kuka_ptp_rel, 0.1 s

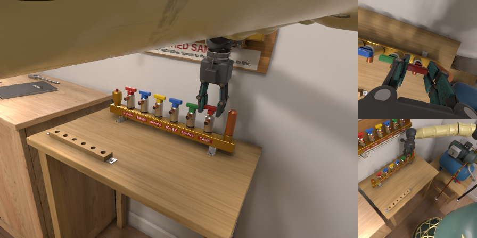R joints 106 28 71 93 99 73 -134, 817 -28 905, 12 3 -99, 29 -96 0, 45. Torso joints 561. Camera 283 -379 1131, 68 61 -40, 70 -71 9

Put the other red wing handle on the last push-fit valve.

PTP_REL {A1 -0.07, A2 0.07, A3 0.00, A4 0.09, A5 -0.12, A6 -0.03, A7 0.05}
GRIP(35.2)
